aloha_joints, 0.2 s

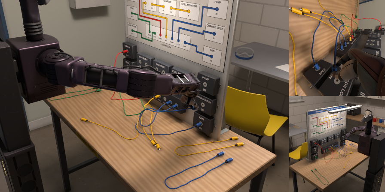R joints 93 65 -111 78 125 -38 -114, 579 -351 976, 64 -20 -74, 0 97 -26, 0, tips 10 32 104, 13 52 106, 6 38 52, -8 36 47, -18 35 43. Torso joints 710. Base. Camera -245 -1065 1568, 54 71 -45, 80 -61 0
[1.628, 1.134, -1.942, 1.367, 2.179, -0.659, -1.989, 0.00, 0.010, 0.032, 0.104, 0.013, 0.052, 0.106, 0.006, 0.038, 0.052, -0.008, 0.036, 0.047, -0.018, 0.035, 0.043, 0.710, 0.000, 0.000, 0.000]

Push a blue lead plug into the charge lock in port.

[1.628, 1.134, -1.942, 1.366, 2.179, -0.659, -1.989, 0.00, 0.014, 0.054, 0.094, 0.017, 0.029, 0.095, 0.006, 0.038, 0.052, -0.009, 0.036, 0.047, -0.018, 0.035, 0.043, 0.710, 0.000, 0.000, 0.000]
